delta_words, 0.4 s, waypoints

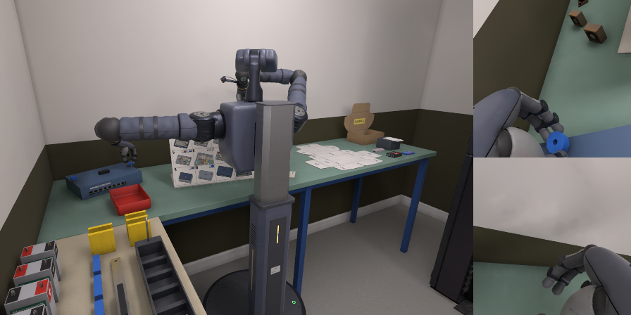R 22 218 1580, 0 100 0, 8 0 100, 30, tips 15 24 124, 24 69 125, 6 69 125, -10 40 66, -21 39 60. L -550 462 1331, 0 100 0, -39 0 -92, 17, tips 15 -31 124, 24 -63 125, 5 -63 125, -10 -41 57, -22 -41 52. Base. Camera 547, 0 31 95, 100 -1 0

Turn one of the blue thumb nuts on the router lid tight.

R right 0t499500500r500500499l500500500 L right 2 up 1 cw 50 close 15t503474489i498514495m500514494r500498499l500500500 B500500500
